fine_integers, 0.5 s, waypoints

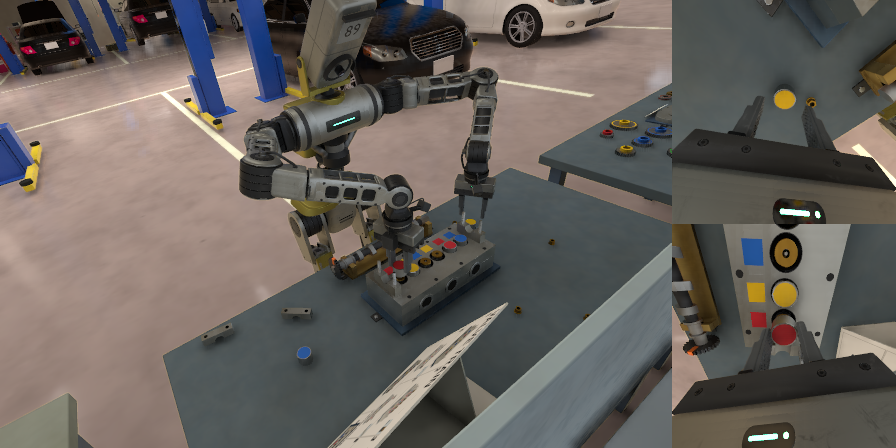R 463 -105 137, 0 0 -100, 96 27 0, 35. L 367 275 65, 0 0 -100, -87 -50 1, 54. Base. Camera 994 -536 758, -73 38 -57, 54 83 -14
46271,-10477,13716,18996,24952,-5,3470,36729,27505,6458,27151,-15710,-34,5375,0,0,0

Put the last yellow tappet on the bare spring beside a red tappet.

46296,-10594,12294,19049,25021,-11,30,36674,27446,4385,27212,-15589,104,5375,0,-1,-3
